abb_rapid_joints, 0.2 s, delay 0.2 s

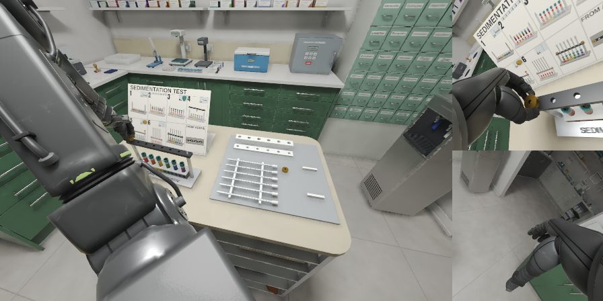R joints 4 124 5 133 83 -64 82, 415 -340 1117, 0 0 -100, 88 -48 0, 81, tips 13 -10 103, 18 89 104, 3 90 105, -11 90 102, -24 88 86. L joints 13 142 -94 102 49 12 99, 105 710 1020, 0 0 -100, -49 -87 0, 19, tips 13 -22 104, 20 -54 106, 5 -55 105, -8 -34 51, -18 -33 46. Torso joints 723. Base. Head 54 41. Camera 100 69 1402, 45 61 -65, 80 -59 0
T_ROB_R: MoveAbsJ [4.4,123.9,4.9,133.2,83.2,-63.9,81.9], vmax, fine, tool0;
T_ROB_R: g_MoveTo 80.6;
T_ROB_R: Set_thumb [12.6,-10.4,103.3];
T_ROB_R: Set_index [17.7,89.0,104.3];
T_ROB_R: Set_middle [3.3,89.6,105.3];
T_ROB_R: Set_ring [-10.5,89.9,102.2];
T_ROB_R: Set_little [-23.6,87.9,85.7];
T_ROB_L: MoveAbsJ [13.0,141.8,-93.5,101.9,49.1,12.3,99.2], vmax, fine, tool0;
T_ROB_L: g_MoveTo 19.4;
T_ROB_L: Set_thumb [13.0,-22.4,104.3];
T_ROB_L: Set_index [20.5,-54.3,105.8];
T_ROB_L: Set_middle [5.4,-54.5,104.7];
T_ROB_L: Set_ring [-8.5,-33.8,51.1];
T_ROB_L: Set_little [-17.6,-32.9,46.2];
Set_torso [723.0];
Set_base [0.0,0.0,0.0];
Set_head [53.5,40.9];

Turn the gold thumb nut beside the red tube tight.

T_ROB_R: MoveAbsJ [4.3,123.8,4.9,133.4,83.0,-63.9,82.1], vmax, fine, tool0;
T_ROB_L: MoveAbsJ [24.9,132.7,-100.0,79.4,25.4,50.9,77.4], vmax, fine, tool0;
T_ROB_L: g_MoveTo 4.4;
T_ROB_L: Set_thumb [13.0,-33.1,101.7];
T_ROB_L: Set_index [19.3,-47.6,104.0];
T_ROB_L: Set_middle [5.4,-50.8,103.7];
T_ROB_L: Set_ring [-8.4,-34.2,48.4];
T_ROB_L: Set_little [-17.6,-33.4,43.9];
